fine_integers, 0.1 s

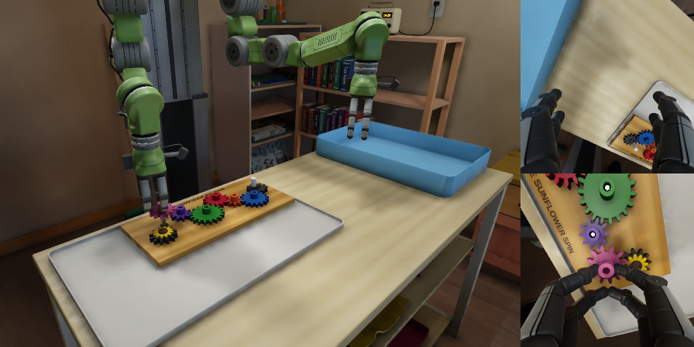R 396 -315 866, 0 0 -100, 96 -27 0, 16, tips 18 -17 146, 18 15 146, -18 7 143, -18 -6 143. L 566 239 995, 0 0 -100, 55 -84 0, 126, tips 18 74 147, 18 -74 147, -18 -74 147, -18 74 147. Camera 1119 -601 1279, -69 59 -41, 65 76 1
39587,-31514,86647,25012,18988,-38,1584,1828,-1671,14643,1842,1513,14600,-1842,727,14298,-1842,-553,14282,56568,23884,99528,-30104,-8941,-17,12610,1842,7400,14657,1842,-7408,14654,-1842,-7408,14653,-1842,7408,14653

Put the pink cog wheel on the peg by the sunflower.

39538,-31497,86386,25019,18990,-36,137,1828,-623,14263,1842,99,14027,-1842,347,14169,-1842,-167,14087,56544,23893,99537,-30110,-8945,-16,12610,1842,7401,14657,1842,-7408,14653,-1842,-7408,14653,-1842,7409,14653
